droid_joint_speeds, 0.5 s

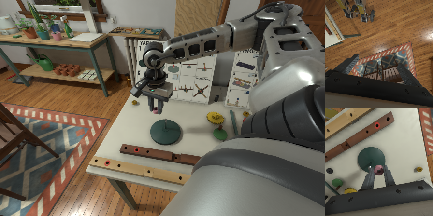R joints 113 68 -123 117 -88 75 -64, 381 -306 138, 1 1 -100, 94 34 1, 25. L joints -4 143 20 68 139 -115 1, 340 405 547, 0 0 -100, 0 100 0, 110. Torso joints 426. Base. Head -45 44. Camera 98 -58 503, 51 -51 -69, -71 -71 0

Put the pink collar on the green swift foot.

[-0.06, 0.25, -0.07, 0.15, -0.18, -0.02, 0.11, 1.00, 0.00, 0.00, 0.00, 0.00, 0.00, 0.00, 0.00, 0.00, 0.000, 0.000, 0.000, 0.000, 0.00, 0.00]
